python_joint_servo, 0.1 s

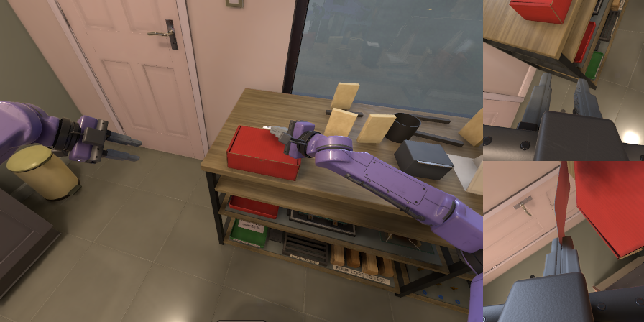R joints 66 53 114 111 -131 -40 160, 639 -108 949, 81 50 -30, -41 11 -91, 0. L joints 92 83 101 108 -36 -74 -61, 517 280 976, 37 -65 -66, -87 2 -50, 30. Torso joints 620. Base. Head 0 46. Camera 131 0 1337, 69 0 -72, 0 -100 0
right.servo_j([1.148, 0.933, 1.989, 1.944, -2.292, -0.702, 2.796])
right.gripper.move(0.000)
left.servo_j([1.600, 1.450, 1.762, 1.890, -0.635, -1.283, -1.061])
left.gripper.move(0.030)
torso.move(0.620)
base.move(0.000, 0.000, 0.000)
head.move(0.001, 0.802)

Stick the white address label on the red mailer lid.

right.servo_j([1.120, 0.932, 1.987, 1.942, -2.333, -0.681, 2.805])
right.gripper.move(0.001)
head.move(0.003, 0.802)
